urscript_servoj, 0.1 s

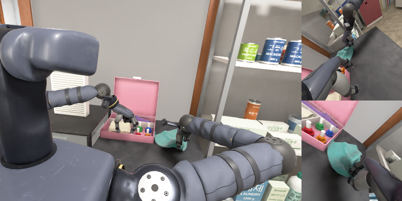R joints 114 68 -121 110 61 -55 60, 563 -351 53, 4 0 -100, 99 -14 4, 1, tips 17 40 123, 23 56 125, 6 55 124, -10 43 56, -22 41 51. L joints 92 19 -80 87 96 -61 -8, 533 -77 128, 1 -3 -100, -25 97 -4, 49, tips 15 -15 124, 24 -79 125, 6 -79 125, -10 -40 66, -22 -39 60. Torso joints 552. Base. Camera -184 -211 545, 94 3 -33, 7 -99 9
servoj([1.9913, 1.1950, -2.1073, 1.9196, 1.0716, -0.9623, 1.0527]) # right
rq_move(253) # right
set_thumb([0.017, 0.040, 0.123]) # right
set_index([0.023, 0.056, 0.125]) # right
set_middle([0.006, 0.055, 0.124]) # right
set_ring([-0.010, 0.043, 0.056]) # right
set_little([-0.022, 0.041, 0.051]) # right
servoj([1.5975, 0.3251, -1.4026, 1.5175, 1.6718, -1.0712, -0.1339]) # left
rq_move(126) # left
set_thumb([0.015, -0.015, 0.124]) # left
set_index([0.024, -0.079, 0.125]) # left
set_middle([0.006, -0.079, 0.125]) # left
set_ring([-0.010, -0.040, 0.066]) # left
set_little([-0.022, -0.039, 0.060]) # left
set_torso([0.552])
set_base([0.000, 0.000, 0.0000])

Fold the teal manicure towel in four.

servoj([2.0106, 1.2912, -2.1019, 2.0163, 1.0848, -0.9735, 0.9649]) # right
rq_move(255) # right
set_thumb([0.018, 0.062, 0.113]) # right
set_index([0.021, 0.044, 0.120]) # right
set_middle([0.005, 0.045, 0.120]) # right
set_ring([-0.010, 0.043, 0.055]) # right
rq_move(125) # left
set_thumb([0.015, -0.014, 0.124]) # left
set_little([-0.021, -0.039, 0.060]) # left
